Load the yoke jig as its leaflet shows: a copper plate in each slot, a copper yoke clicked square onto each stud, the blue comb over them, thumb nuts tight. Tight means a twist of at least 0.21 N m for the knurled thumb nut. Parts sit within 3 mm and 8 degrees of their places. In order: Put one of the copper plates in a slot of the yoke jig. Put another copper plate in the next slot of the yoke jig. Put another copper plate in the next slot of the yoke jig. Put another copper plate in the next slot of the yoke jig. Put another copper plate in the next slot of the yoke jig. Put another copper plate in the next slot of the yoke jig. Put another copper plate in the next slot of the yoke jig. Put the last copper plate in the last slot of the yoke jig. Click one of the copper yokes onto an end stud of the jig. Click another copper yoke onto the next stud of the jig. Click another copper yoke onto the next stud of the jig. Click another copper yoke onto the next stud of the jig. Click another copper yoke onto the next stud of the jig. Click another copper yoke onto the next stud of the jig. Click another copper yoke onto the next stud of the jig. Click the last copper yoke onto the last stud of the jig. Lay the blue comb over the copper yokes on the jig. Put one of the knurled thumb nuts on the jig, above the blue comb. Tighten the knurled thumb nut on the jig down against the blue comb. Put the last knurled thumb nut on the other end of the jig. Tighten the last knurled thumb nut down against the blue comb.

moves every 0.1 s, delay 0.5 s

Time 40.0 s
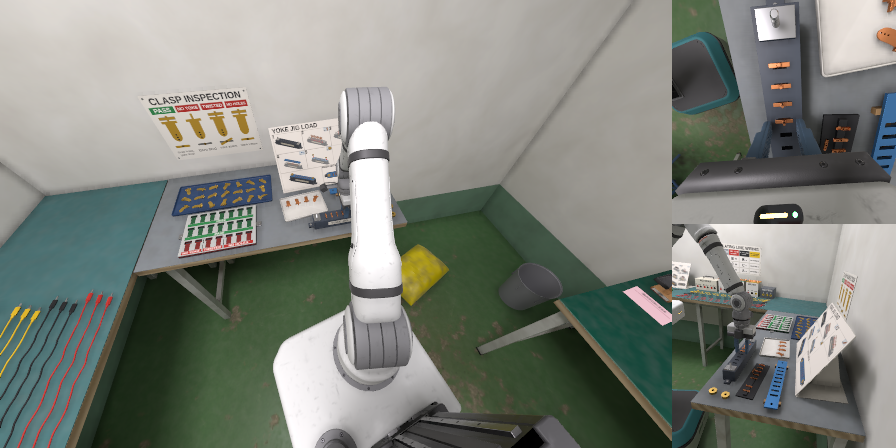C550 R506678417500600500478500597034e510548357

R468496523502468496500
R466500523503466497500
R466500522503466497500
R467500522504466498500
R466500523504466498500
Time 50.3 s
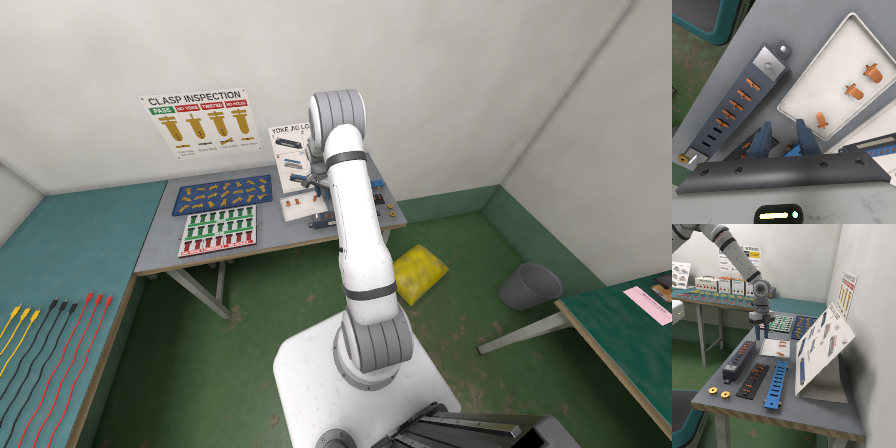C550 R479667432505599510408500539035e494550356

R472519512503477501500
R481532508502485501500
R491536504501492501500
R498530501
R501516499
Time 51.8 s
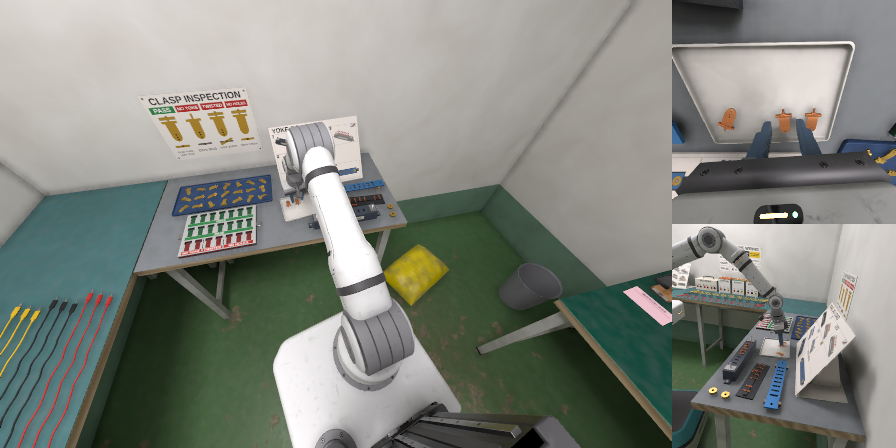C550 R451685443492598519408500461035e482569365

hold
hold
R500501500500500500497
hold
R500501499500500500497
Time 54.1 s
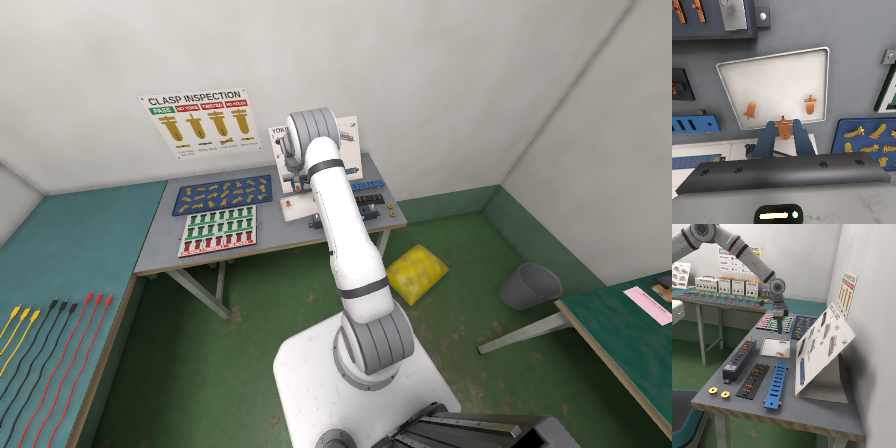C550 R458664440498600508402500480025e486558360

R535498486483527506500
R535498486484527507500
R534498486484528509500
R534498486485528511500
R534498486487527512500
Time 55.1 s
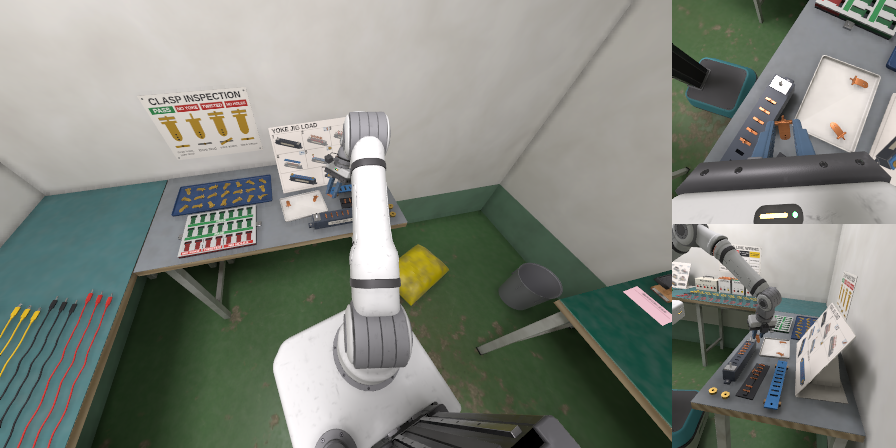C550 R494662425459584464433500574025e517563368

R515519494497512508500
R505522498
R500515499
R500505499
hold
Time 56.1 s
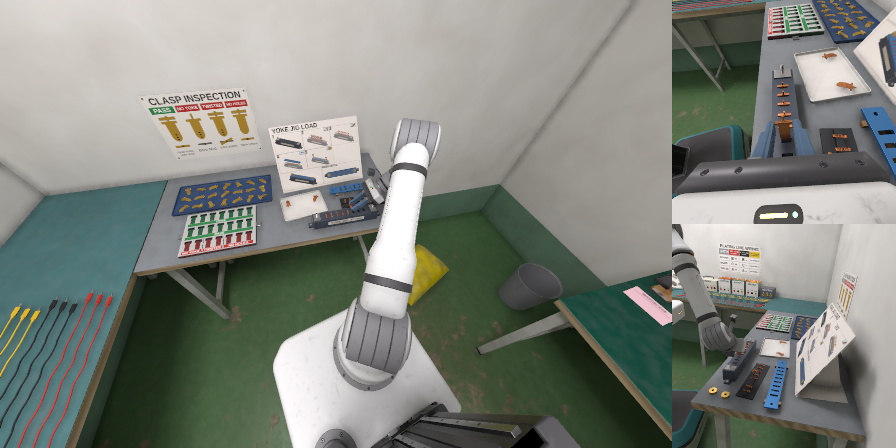C550 R513670418423562482477500597025e540567367

R507505502503500491500
R509505502503500489500
R507503502503500486500
R504502501503500484500
R502502500504500482500
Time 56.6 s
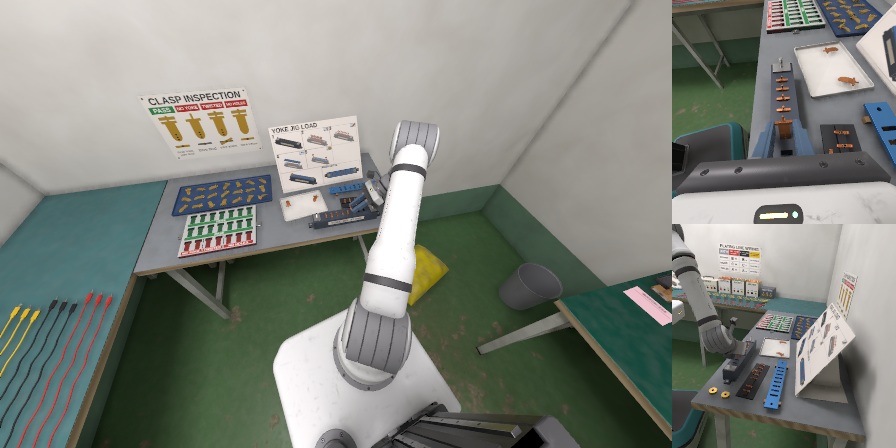C550 R514673418426565483477500597025e540568367

R502503499504500482500
R502502500504500482500
R502502500504500483500
R502502499504500483500
R502503499504500482500
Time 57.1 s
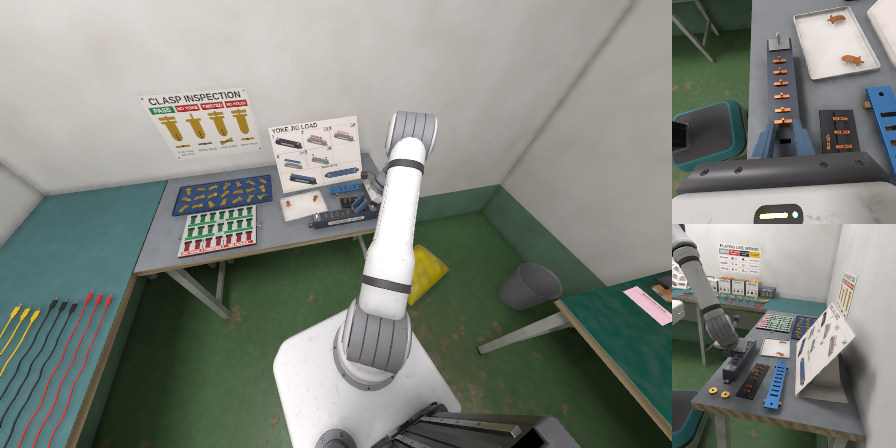C550 R516676419445583487477500597025e534560364

R501503499504500482500
R501503499503500482500
R502503499503500484500
R501503499503499486500
R501501499502499491500
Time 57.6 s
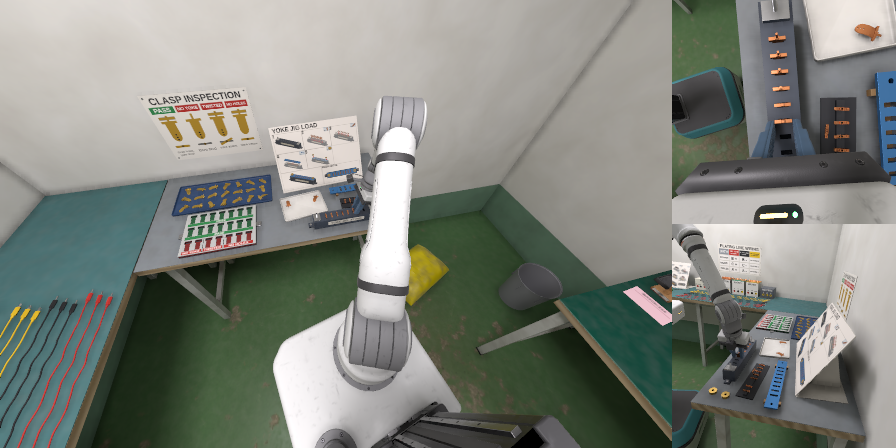C550 R517677419474596494478500597025e525552360

R500501499500500497500
hold
hold
R500500499500500500509
hold
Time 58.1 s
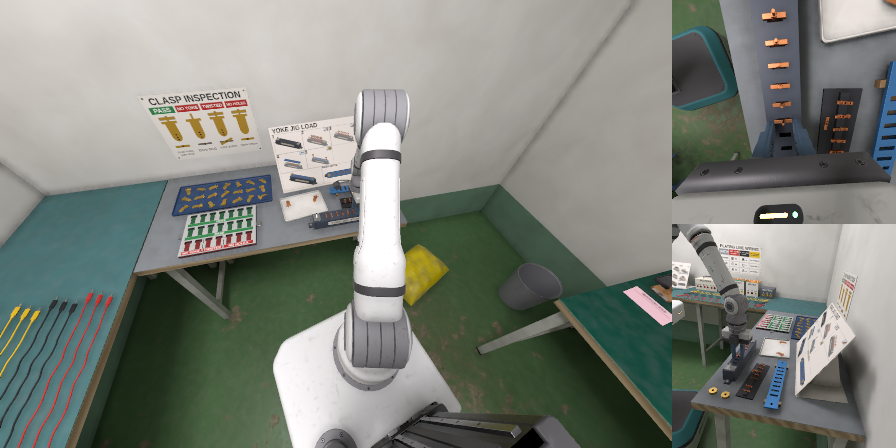C550 R518678420500600501477499597025e516549358

hold
hold
hold
hold
hold
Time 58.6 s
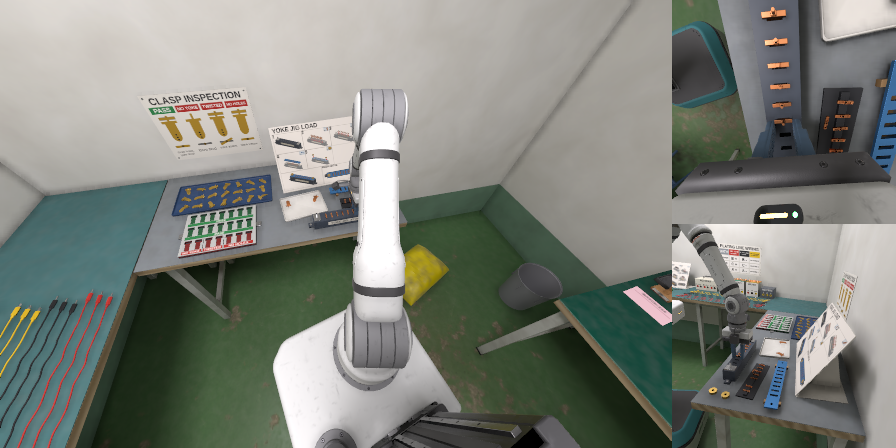C550 R518678419500600501477499597031e516549358

R500489500
R497477501500498500500
R486473504500491499500
R473477507500484498500
R462487510501478497500
R457495510501474497500
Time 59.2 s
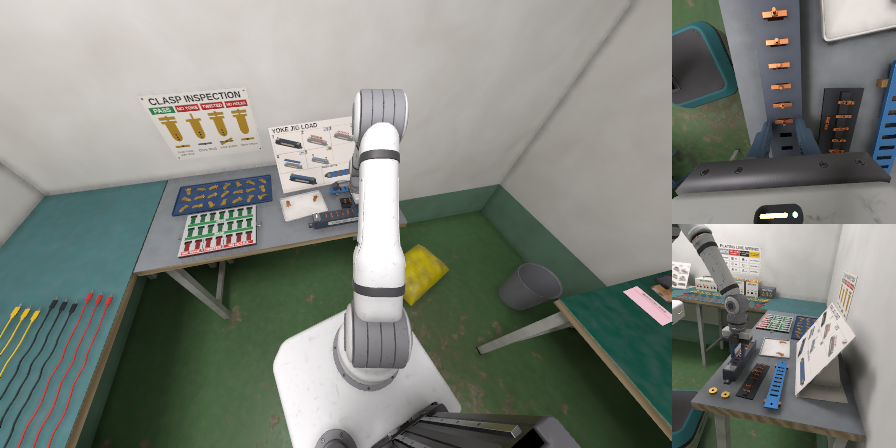C550 R518677419500600500477500597034e516548357

R456499511502473497500
R456501512502473498500
R455501512502473498500
R455500511503473498500
R455500511503474499500
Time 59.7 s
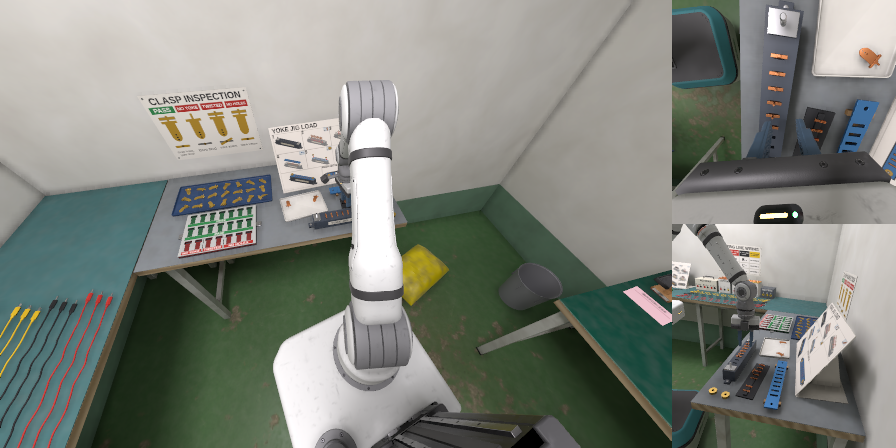C550 R502667423504600502448500585034e507545354

R456500512503474499500
R456500512504473499500
R455500511504473499500
R455499511504473500500
R455500512503473500500
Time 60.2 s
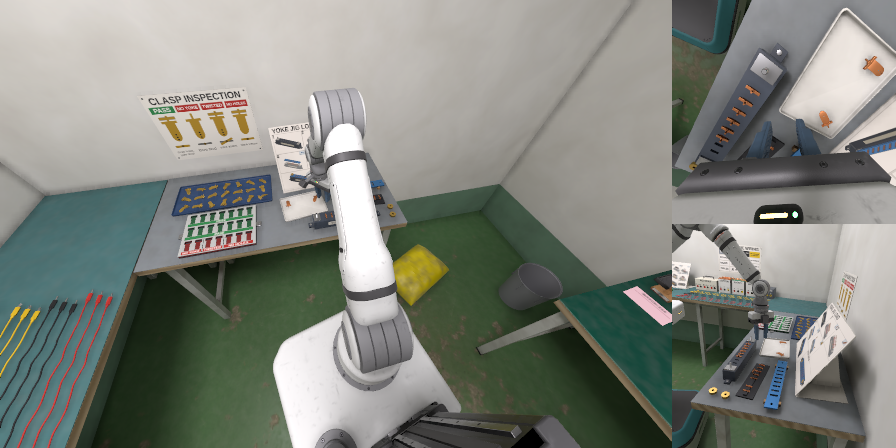C550 R478667430506599509413500550034e494549356

R456502512503474501500
R459507510503475501500
R470520507503482501500
R482532505502489501500
R492534503501495501500
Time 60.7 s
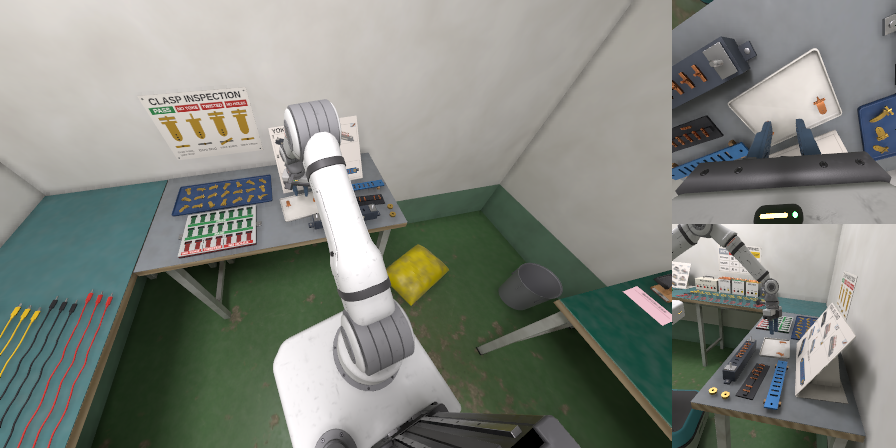C550 R454667436501599517400501502034e483555356

R498528501
R500516499
hold
hold
hold
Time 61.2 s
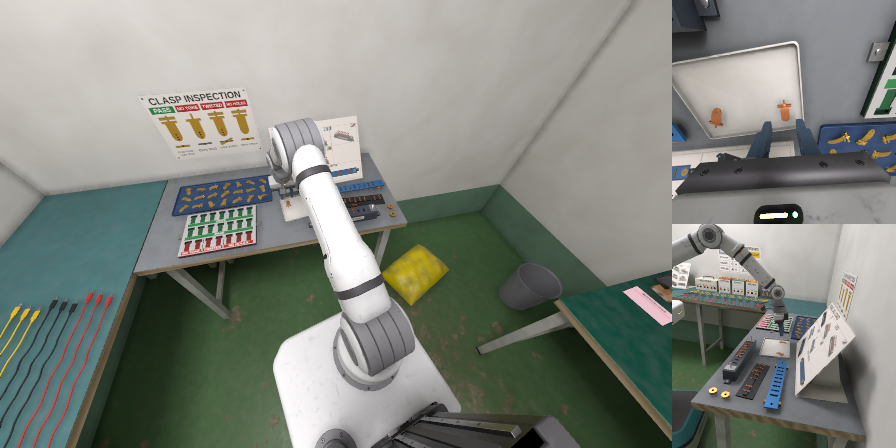C550 R440679440494598520404500473034e476566360

R501506500
R501511500
R500513500
R500510500
hold
R500501500
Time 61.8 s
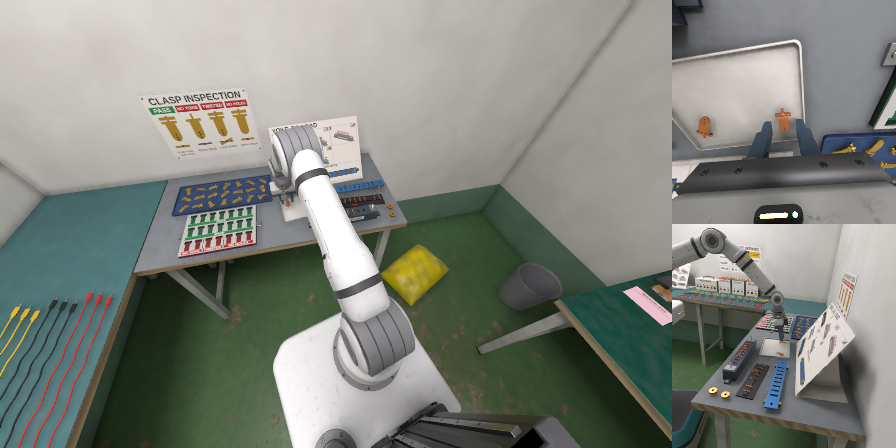C550 R440683440494598520404500473034e475569362

R500501500
R500501500500500500497
hold
hold
hold
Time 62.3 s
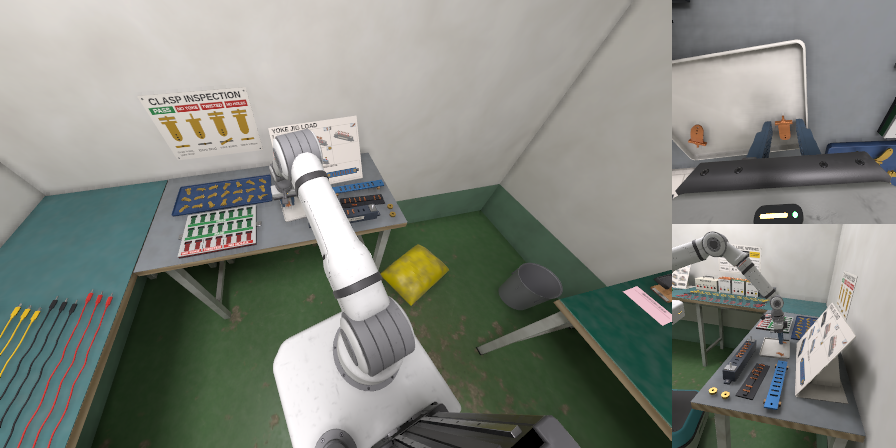C550 R440688440494598520404500473034e475572363

R500501500500500500497
hold
R499501500500500500497
hold
R499501500500500500497
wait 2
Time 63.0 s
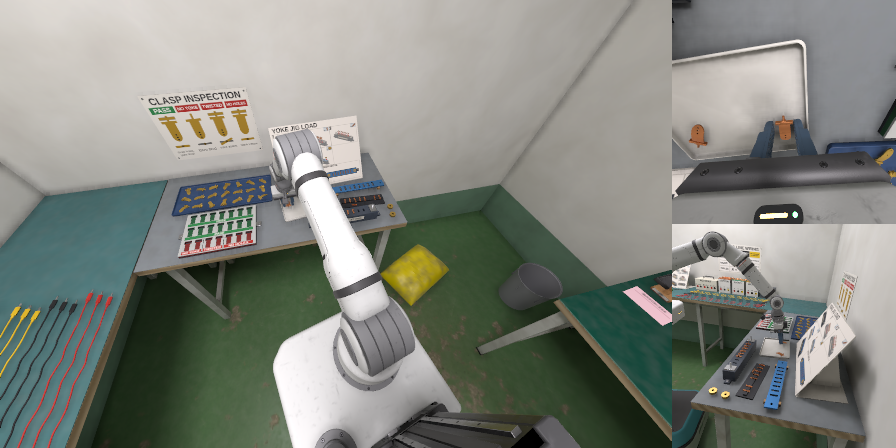C550 R440688440495598520404500473028e475572363

hold
R500489500
R500475500
R501460500500501500500
R504454498498502500500
R513457496494508499500
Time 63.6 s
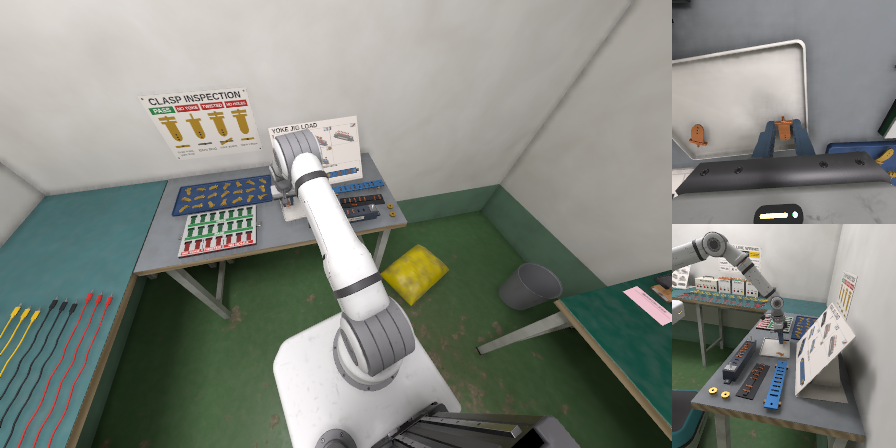C550 R440688440495598520404500473024e475572363

R524465494490514498500
R534479492486520498500
R540491490483524499500
R542498489482525500500
R543498489482525502500
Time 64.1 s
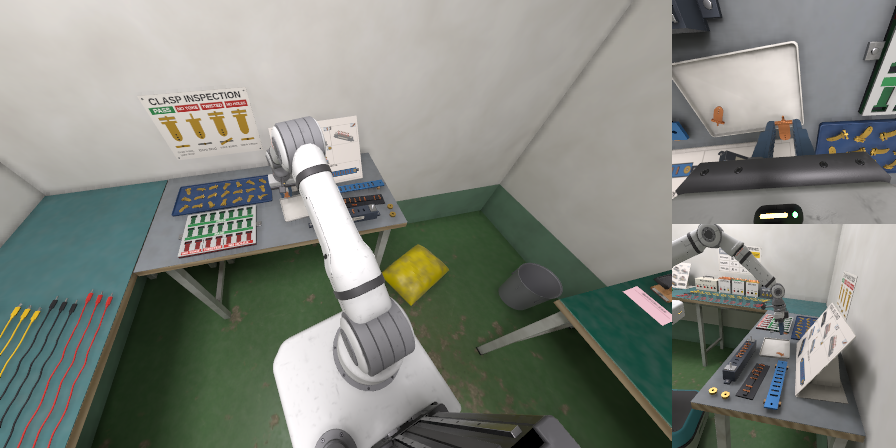C550 R443669439496599517402500478024e478561358

R543498489483525504500
R543498489483525505500
R543499489484525507500
R542498490484525508500
R543497489485525510500
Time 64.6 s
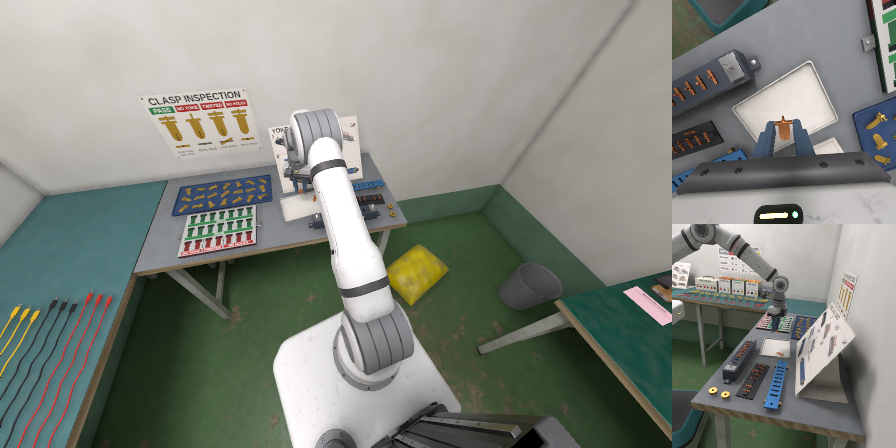C550 R463663433497599488402500520024e489560362

R543498489487525511500
R543498489488525512500
R542498489489525513500
R542498489490525515500
R542499489491525515500
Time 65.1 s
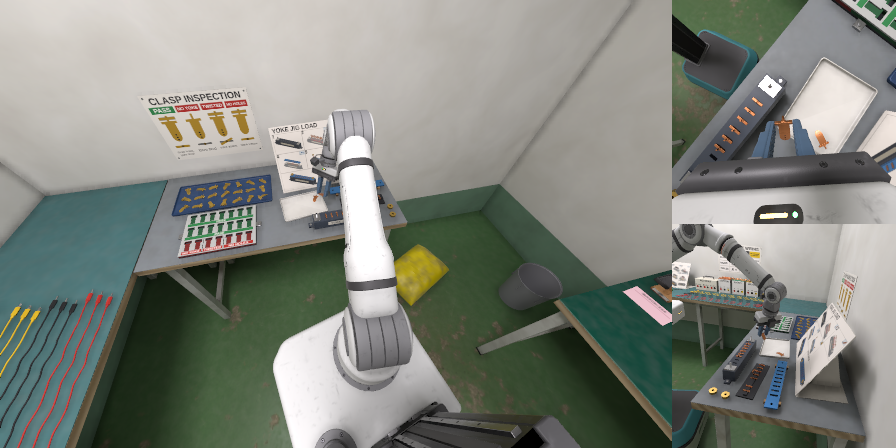C550 R486662428473590466422500563024e508562367

R540504490493523515500
R534511492495520513500
R520519495497512508500
R506522498
R499516500
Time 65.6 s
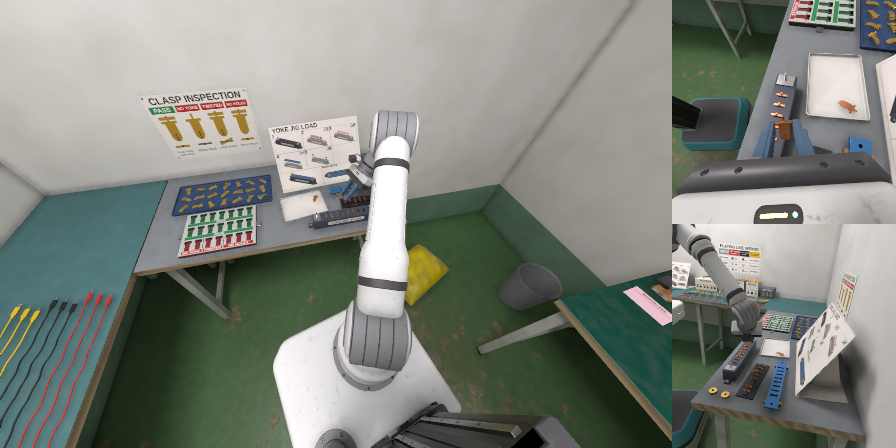C550 R509661422436572472459500591024e532563366

R500506500
hold
hold
R500505500
R501510500501500499500
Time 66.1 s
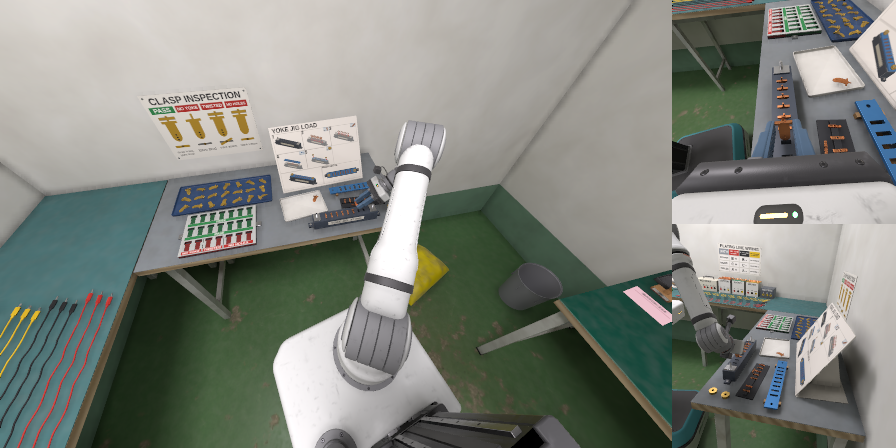C550 R518670419423561482477501597024e543569366

R503510500501500497500
R505507501501500494500
R507505502502500491500
R509504502503500489496
R507503501504500487508
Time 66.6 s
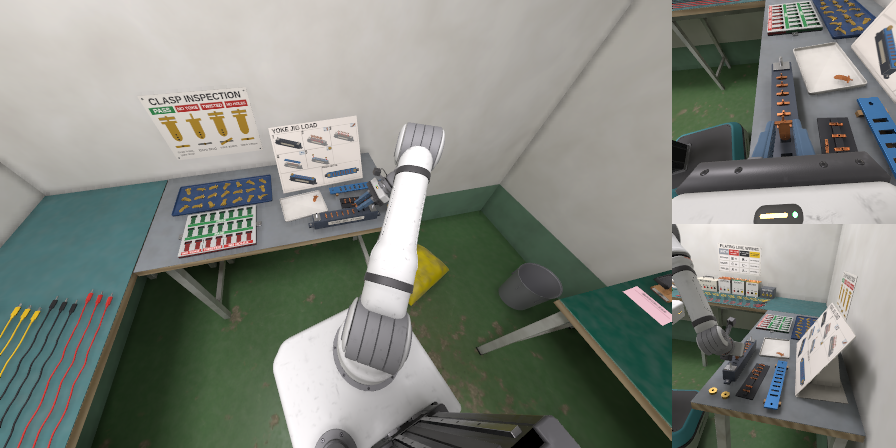C550 R519672419424562482477500597024e543570367

R504503500504500484500
R502503500504500482500
R502503500503500482500
R502503500503500482500
R502503499504500482500
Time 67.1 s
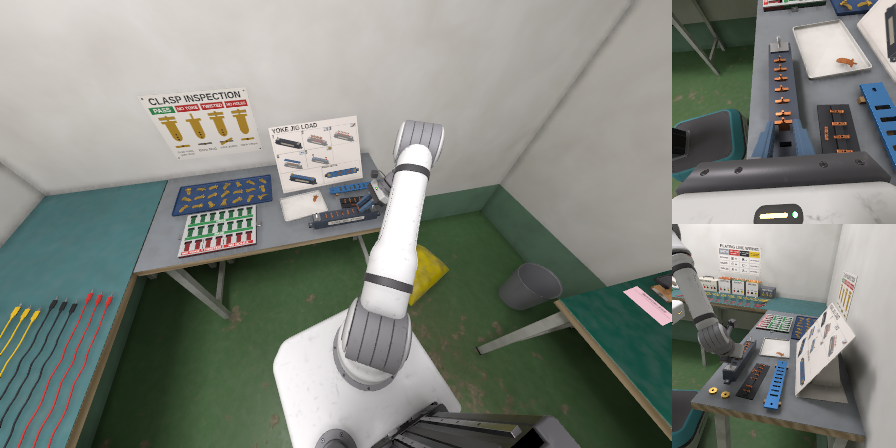C550 R522675420435574485477500597025e541566366

R502502499504500482500
R501502499504500483500
R501503499503500483500
R502503499503500483500
R501503499503499484500
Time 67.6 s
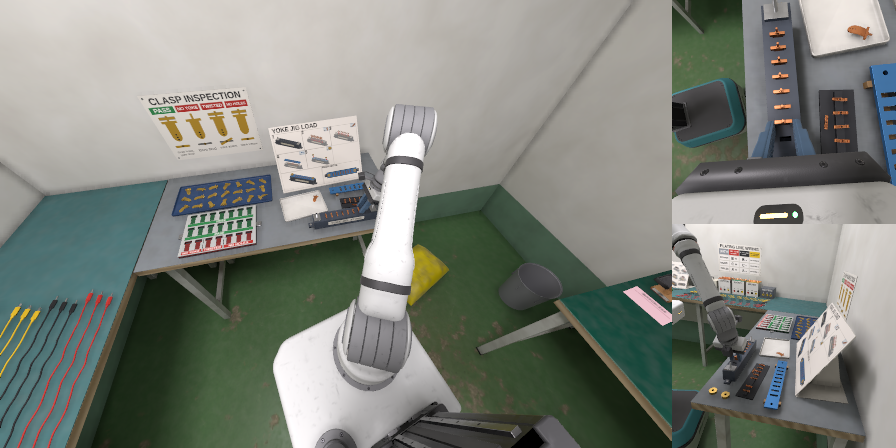C550 R523677420462592491478500597025e532556362

R501503499503499486500
R501502499502500491500
hold
hold
hold
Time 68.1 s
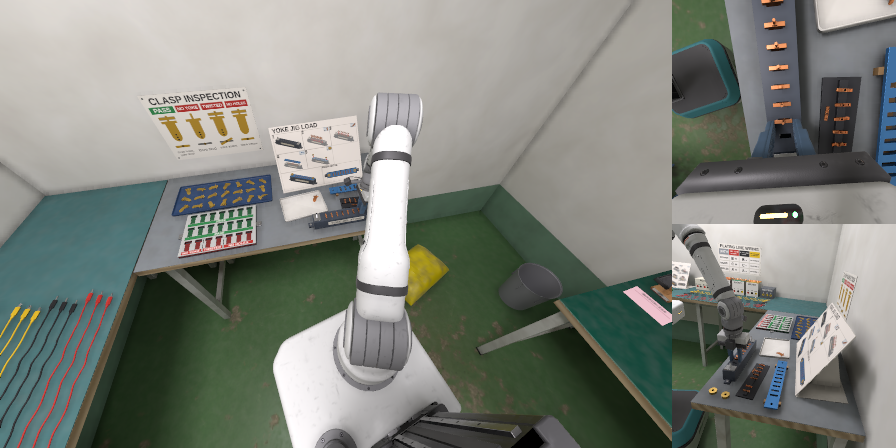C550 R523678421492600499478500597025e522551359

R500501499499500500510
hold
hold
R500502500
hold
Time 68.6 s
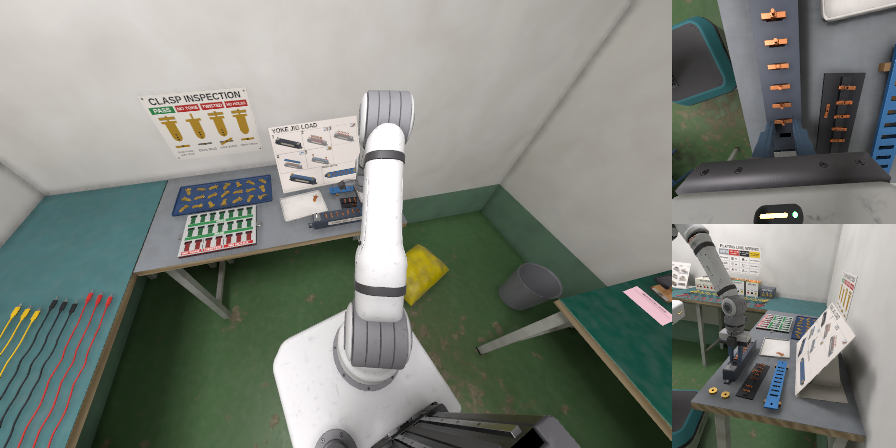C550 R523678421500600501478499597025e519550359

hold
R500489500500499500500
R499478501500497500496
R494472503500487500500
R489476506500475500500
R485486509500466500500
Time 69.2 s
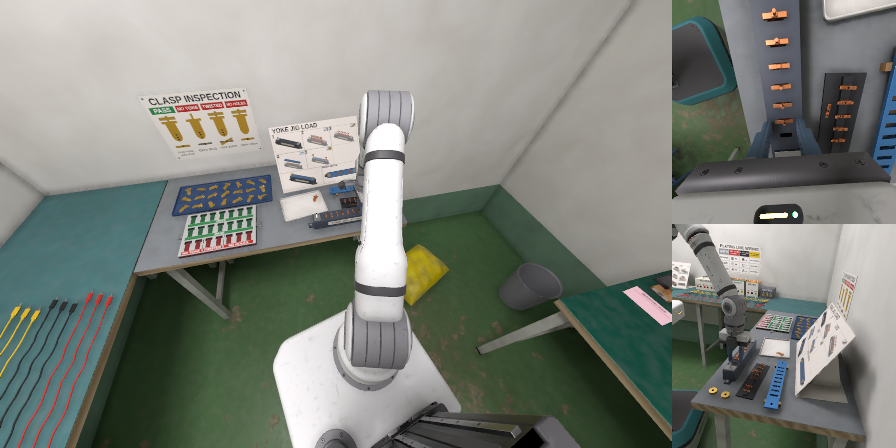C550 R523678421500600500478500597034e519550359

R484495510500462500500
R483500511500460500500
R483500511500459499500
R483500510501459499500
R483500510501460500500
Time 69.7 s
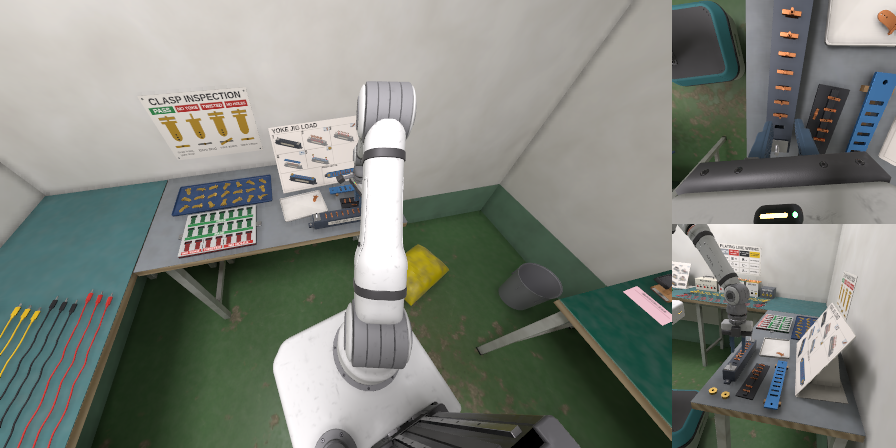C550 R519667423501600501447500585030e517545355

R484500510501460501500
R483500511501459501500
R483500511501459500500
R483500511501459500500
R483500510501459500500
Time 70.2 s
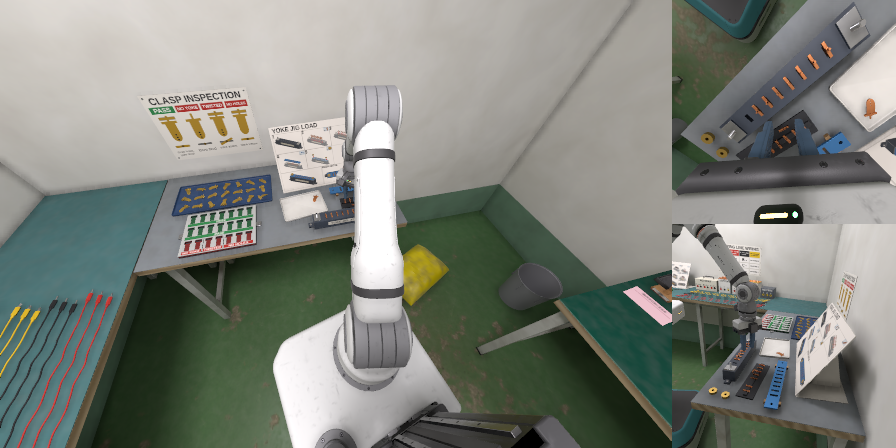C550 R510667429501600502403501525030e512548357

R483500510501460501500
R483499510500460501500
R484500510500459501500
R483500511501459501500
R483500511501460501500
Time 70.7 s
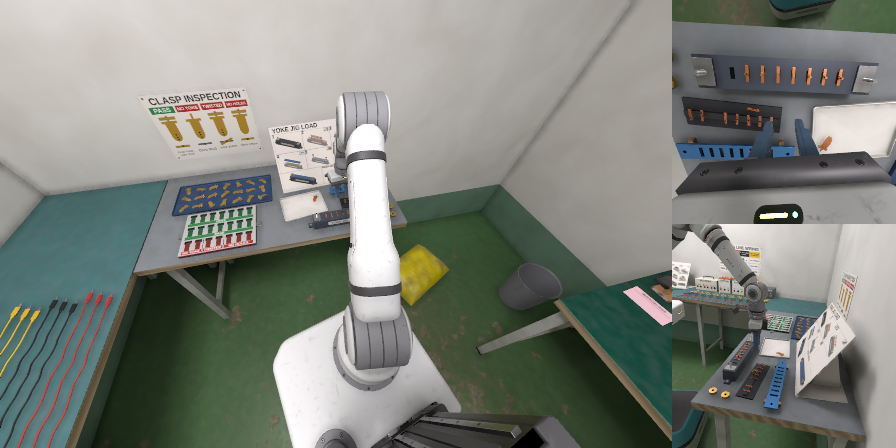C550 R501667434499600503413500451030e508551360

R483500510501460501500
R483500510501459501500
R483500510500459501500
R483500511500459501500
R483500511500459501500
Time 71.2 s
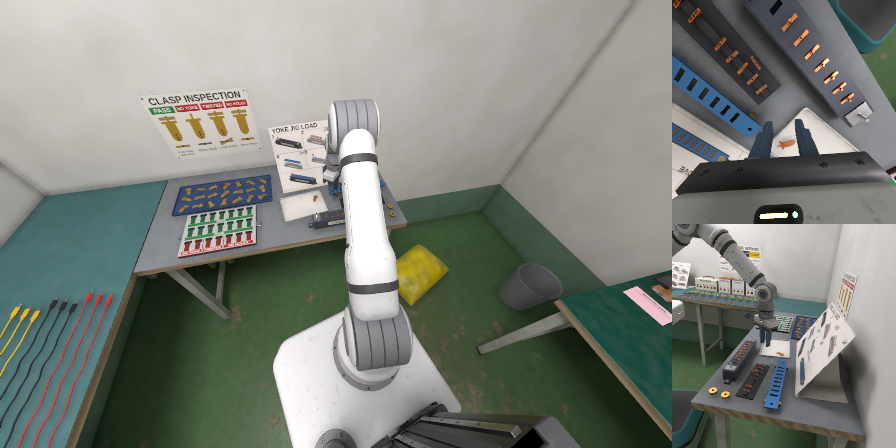C550 R492667440496600501470500405030e504556363

R483500511500460501500
R483500510500460501500
R484500511500459501500
R483501510500459501500
R484506509500462500500
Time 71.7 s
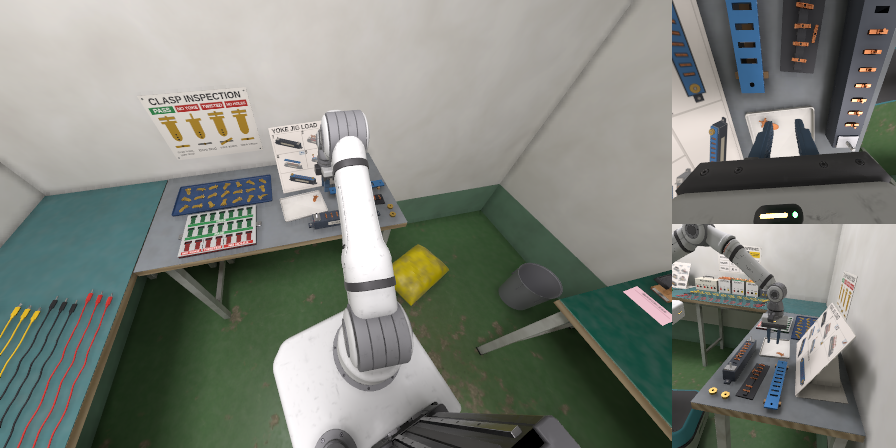C550 R483667446495600497544500410030e499564367

R488520507500472500500
R493533505500482500500
R497536503500491501500
R499529501
R501516499
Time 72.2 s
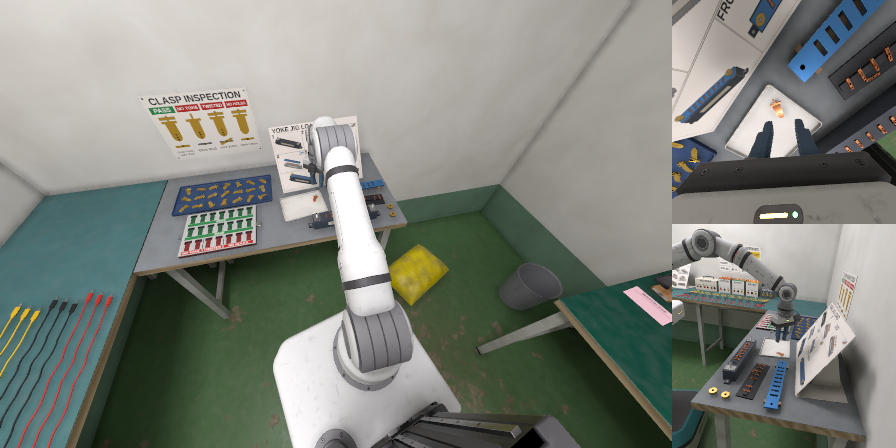C550 R474668451498600494593500464030e494574371

hold
R500500500
hold
R500501499
R499505498
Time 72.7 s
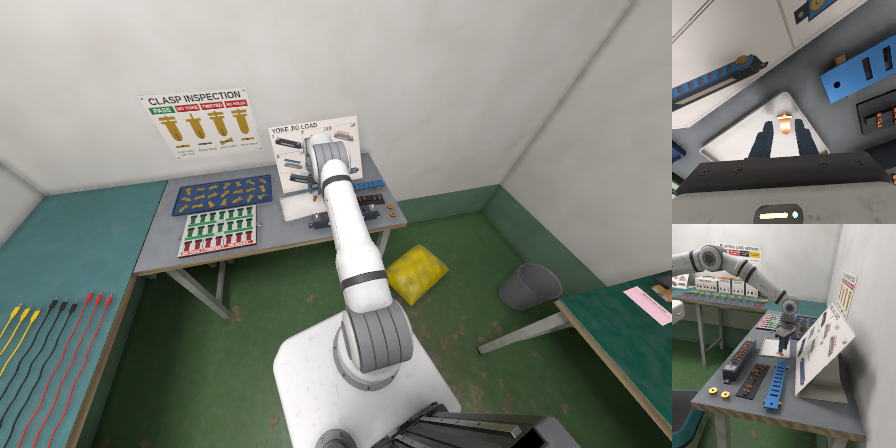C550 R472683453499600493598500480030e492585375

R499510497
R499513497
R500511499
R500506500
hold
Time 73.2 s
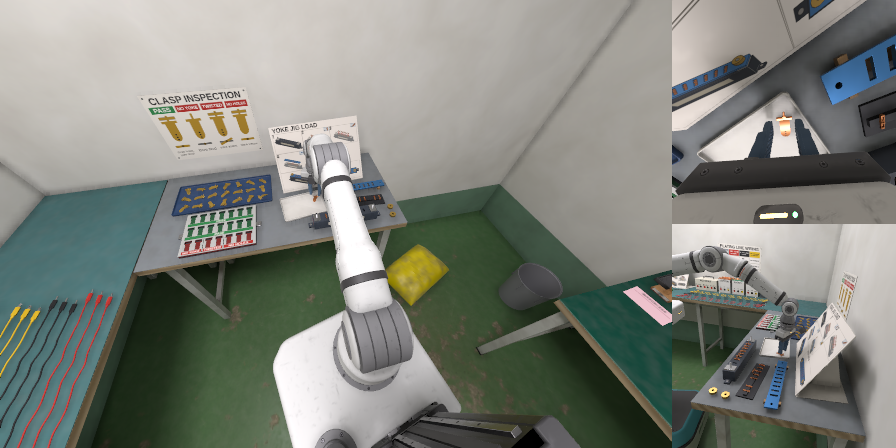C550 R472684452498600493598500480030e492586375

R500501500500500500497
hold
hold
hold
R500501500500500500497
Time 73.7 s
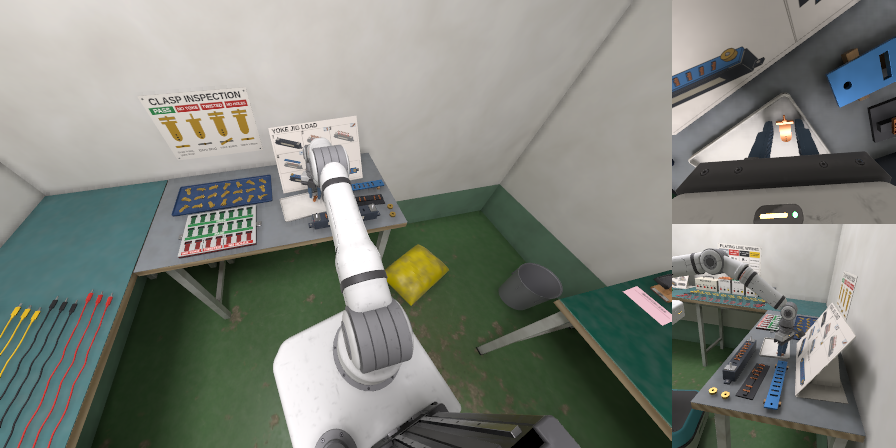C550 R471688452499600493598500480031e492588375

hold
R500501500500500500497
hold
hold
hold
R500489500
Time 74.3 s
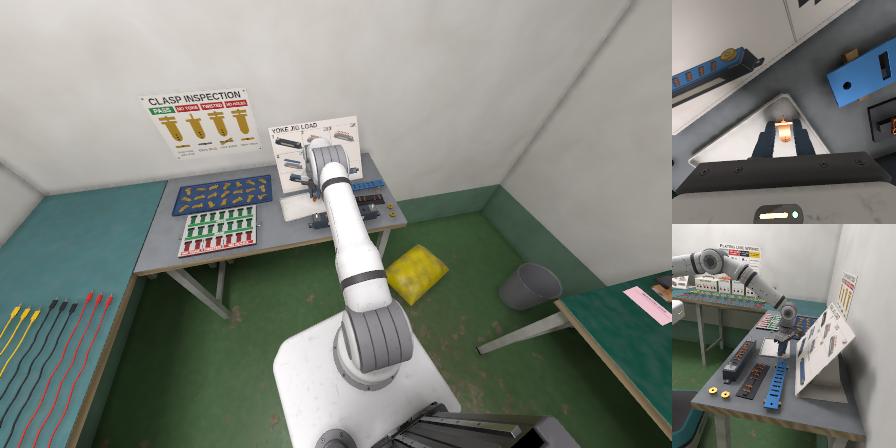C550 R471688452499600493598500480024e492588375

R500475500
R500460500
R501454499501503500500
R505456497502512499500
R510464494504522498500
R513479492506531497500
R515492490507536495500
R517498490507538494500
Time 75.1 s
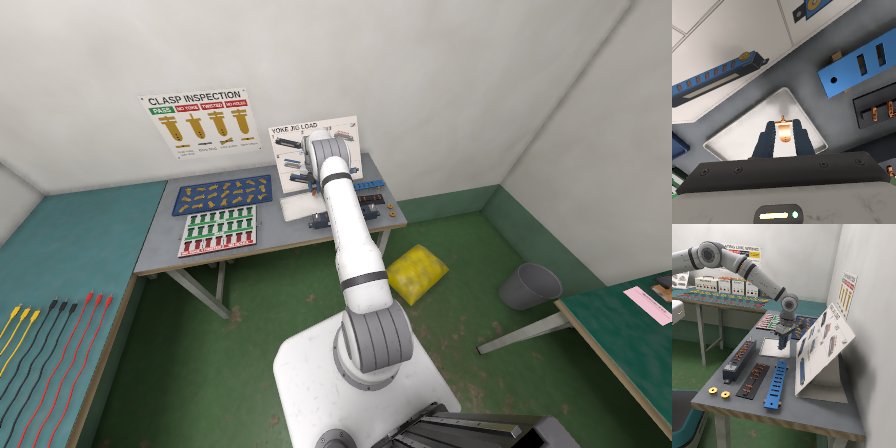C550 R471674452499600494598500478024e492578372

R517499490506539493500
R517499489505540492500
R516499490504540491500
R516499490503540491500
R517499490501540491500
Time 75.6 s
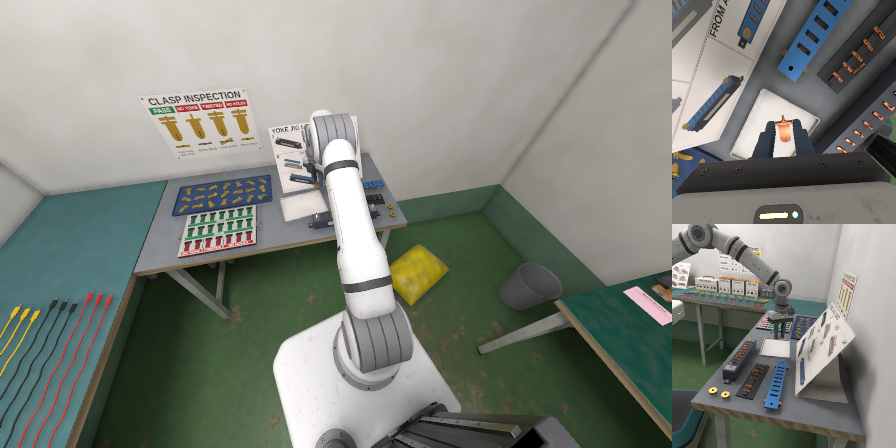C550 R479664447505600504571500429024e495562365

R517499490500539491500
R517499490498539490500
R517500489497540491500
R517500490496540491500
R517499490495539492500
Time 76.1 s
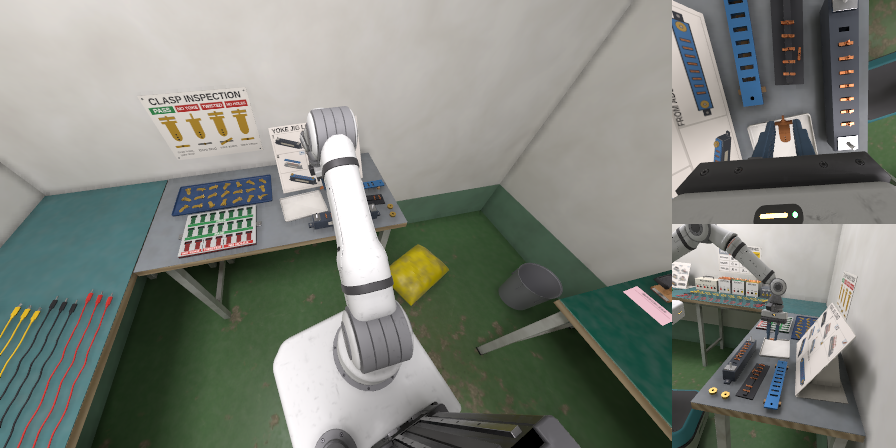C550 R487663442523597501504500400024e494560363

R516499490494539493500
R516499490493540494500
R516499490492540495500
R517499490491539497500
R517499490491539498500
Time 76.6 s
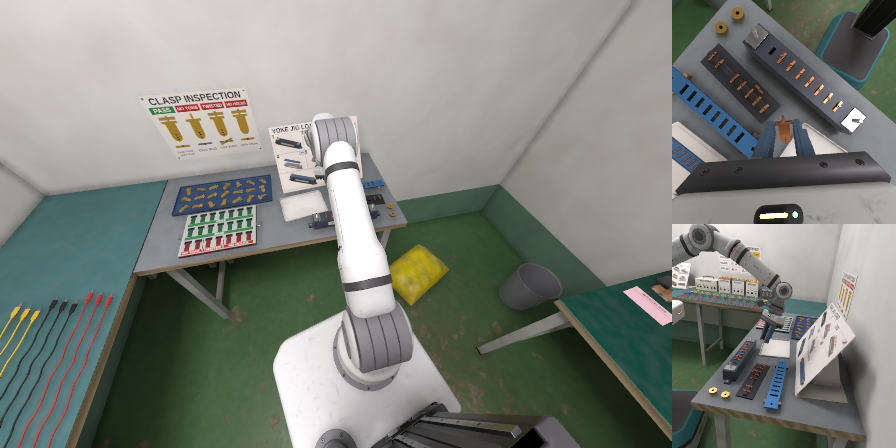C550 R497663437530592475436500423024e496569369

R517499490491539499500
R517499490490539500500
R517499490491540502500
R517499490491540503500
R517498489492539504500
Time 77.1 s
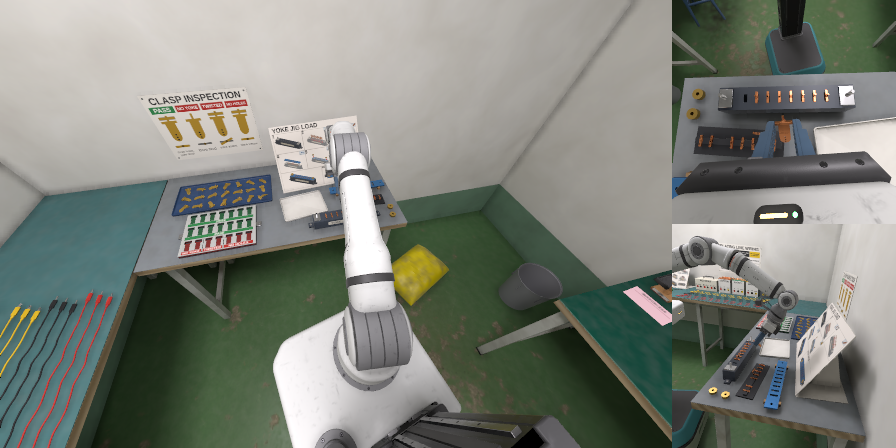C550 R505662431507584447401500487024e508580375

R517498490493539505500
R516498490494540507500
R516500490494539507500
R516505491496536507500
R514511492497531506500
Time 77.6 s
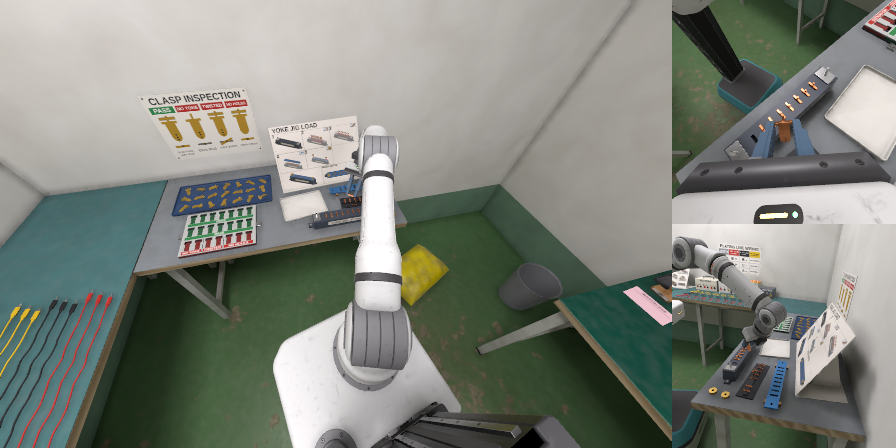C550 R514662426462574444418500557024e526579375

R509518495499519504500
R503523498
R499517500
hold
R500499499500500500500
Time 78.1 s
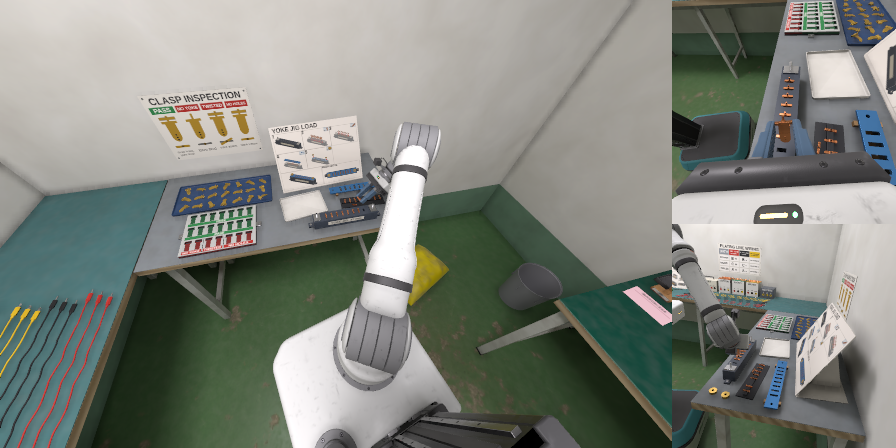C550 R523664421425563478472500596024e543568366

hold
R500501500
R500505500
R500509499500500499500
R503510500501500497500
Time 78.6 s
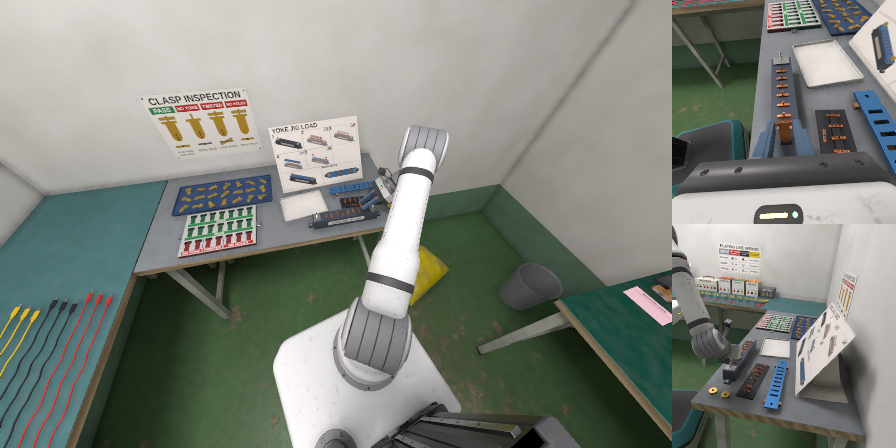C550 R523671420423562482477500597024e545571367

R506507502501500494500
R509504502502500492500
R511503503503500490496
R509502502503500487508
R505502501503500484500
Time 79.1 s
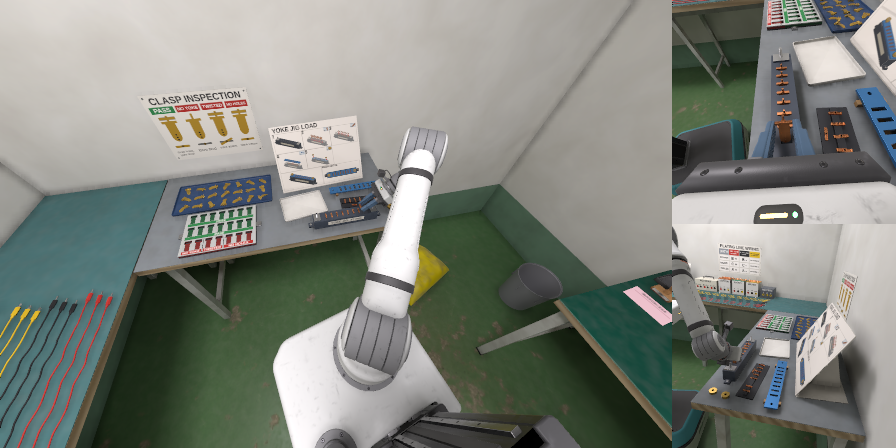C550 R524674420424563483478500597024e546572367

R503502500504500482500
R503502500504500482500
R502502500504500482500
R502502500504500482500
R502502499504499482500
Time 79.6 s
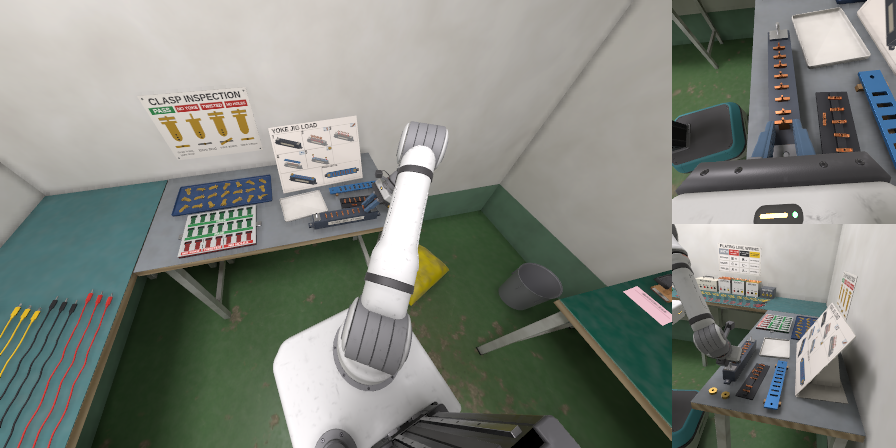C550 R528676421439578486478500597025e542566365

R502502499503500482500
R502503499503500482500
R502503499504500482500
R501503499503499484500
R501503498503500486500
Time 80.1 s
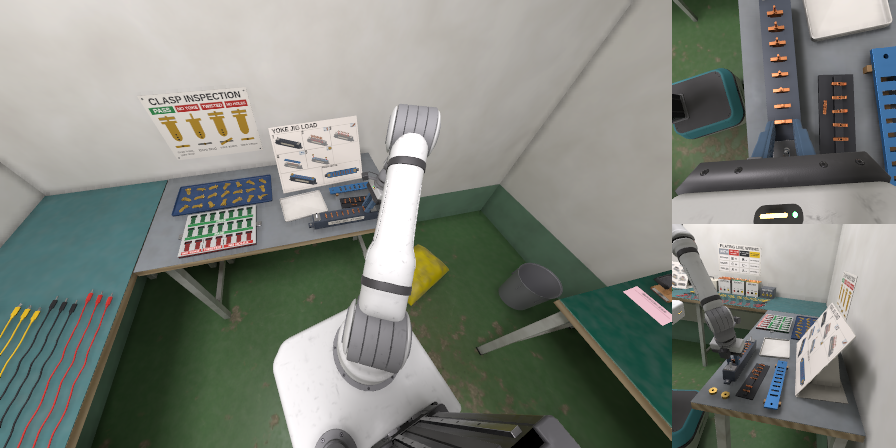C550 R529677422468594493478500597025e533556362

R501502498501500491500
R501502498500500497500
hold
hold
R500502498
